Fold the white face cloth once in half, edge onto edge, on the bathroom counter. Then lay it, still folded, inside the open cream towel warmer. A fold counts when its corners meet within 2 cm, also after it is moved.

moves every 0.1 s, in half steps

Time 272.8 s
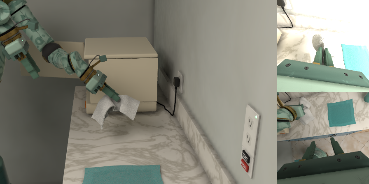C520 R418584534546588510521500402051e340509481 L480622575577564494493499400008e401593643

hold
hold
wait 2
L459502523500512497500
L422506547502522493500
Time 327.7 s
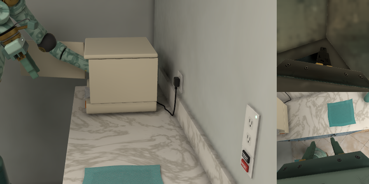C520 R417584534546588510521500402051e340509481 L499650661585546475462521410000e385591684

hold
L493498501493500501500
L490492500486502501520
L483488504482498500500
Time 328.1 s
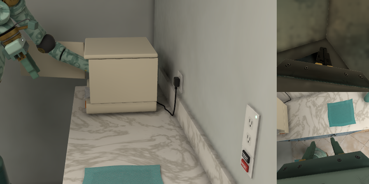C520 R417584534546588510521500402051e340509481 L498649661585545472461517409015e384592683

L474486509479492499529
L466486512476488499500
L467488514477486498500
L479492509486490499500
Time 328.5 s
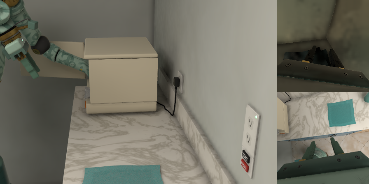C520 R417584534546588510521500402051e340509481 L494646663587540471467503406044e376594685

L491498502
hold
hold
L490490513505490493521
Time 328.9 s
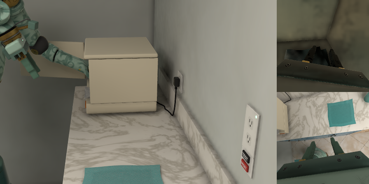C520 R418584534546588510521500402051e340509481 L492645663588539472470500405044e375594685

L485478523508478488540
L486482527510474490500
L491494530511472494515e542468520
L502502527513474500500
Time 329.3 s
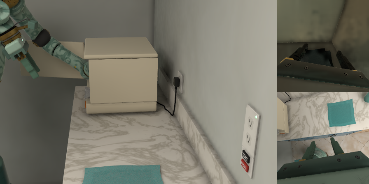C520 R417584534546588510521500402051e340509481 L491642669593534491488508401097e377587695

L508506525515474506513
L511510522516474507500
L509512521515474509500
L503510513509484508500
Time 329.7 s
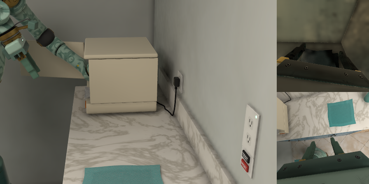C520 R417584534546588510521500402051e340509481 L493644673591538513506519402110e382586692

L499504506
hold
hold
hold
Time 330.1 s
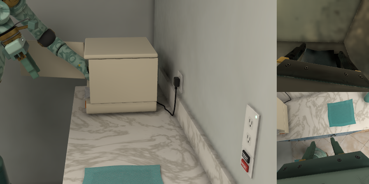C520 R417584534546588510521500402051e340509481 L494644674590540516508521402110e383586692

L494506502500496503500
L494510502499494508500
L494512502499494511500
L497510503499496508500
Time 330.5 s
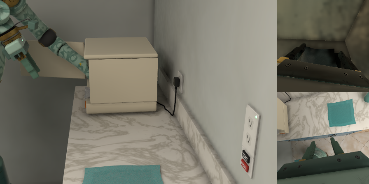C520 R417584534546588510521500402051e340509481 L494646674587545519510521403110e384586691

L495508504
L494506502500500503500
L494506502
L496506501
hold
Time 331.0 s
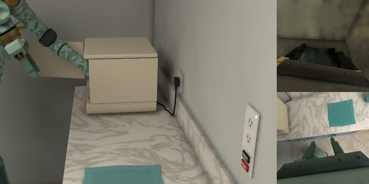C520 R417584534546588510521500402051e340509481 L494647674587546519510520403110e385586691

hold
L496506501500500500496
L496508501498500501500
L496508501496500501494
L496508498496502501500
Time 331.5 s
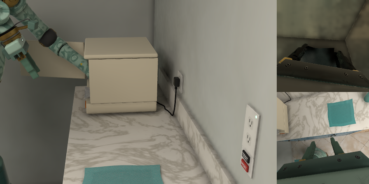C520 R417584534546588510521500402051e340509481 L494647673587547517510518402100e385586691

L496508498494502499494
L495508497493500501500
L495508497492500499495
L497508497492500499500
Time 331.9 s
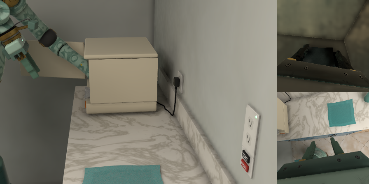C520 R417584534546588510521500402051e340509481 L494648673587547514509513401089e384586691

L496506498490500500497
L496506498490500500500
L496506501494500499500
L496504501497500500500
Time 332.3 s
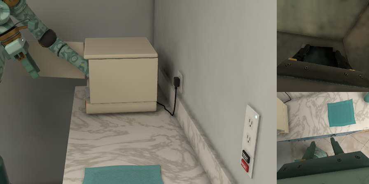C520 R417584534546588510521500402051e340509481 L494649672587548511509506401086e384587691

hold
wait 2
L496504501
L496506501498500501500
L494508499
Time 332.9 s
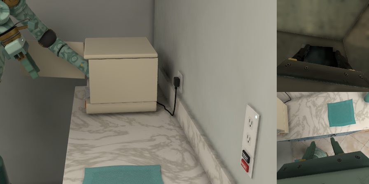C520 R417584534546588510521500402051e340509481 L494649672587548510509505401085e384587691

L494506499500500500497
L495506497500498500500
L495508497500498500495
L496506495
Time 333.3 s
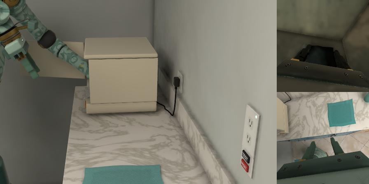C520 R417584534546588510521500402051e340509481 L494649671588547511510504401077e384588690

L496506495501498502495
L495508494
L495508494501498502495
L495508494
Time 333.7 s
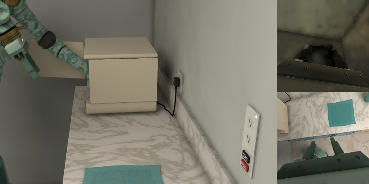C520 R417584534546588510521500402051e340509481 L494649670587547513512505401067e384588689

L493508495501498502497
hold
L494508499500500503500
hold
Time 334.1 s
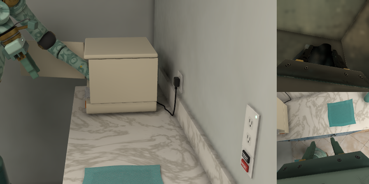C520 R417584534546588510521500402051e340509481 L494649669587547513512505401064e384589688

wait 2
L494508502
L492506506500498503506
L492508509
L493508511500498503511
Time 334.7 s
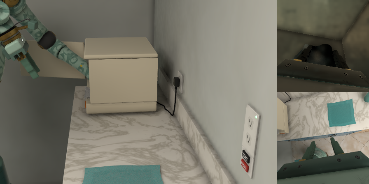C520 R417584533546588510521500402051e340509481 L494649670587548514513505401077e384588688

L492508512
L493508511500498503506
hold
hold
hold
